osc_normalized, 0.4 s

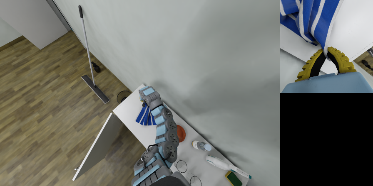R 514 -180 881, 1 -1 -100, 26 97 0, 0. Base. Head -25 69. Camera 271 -24 1811, 33 -15 -93, -42 -91 0

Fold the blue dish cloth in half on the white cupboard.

[0.351, 0.000, 0.233, 0.001, -0.004, -0.361, 1.00, 0.000, 0.000, 0.000, 0.000, 0.000]
